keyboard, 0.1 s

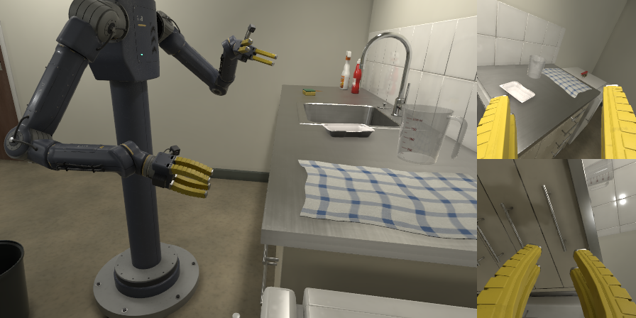R -77 364 771, 96 24 -12, 16 -88 -44, 43. L 98 31 1281, 53 7 -84, -76 -40 -51, 110. Camera 586, 1 35 94, 100 -2 0

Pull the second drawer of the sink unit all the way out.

R> d11 f20 w3 k3 q1 j1 x1
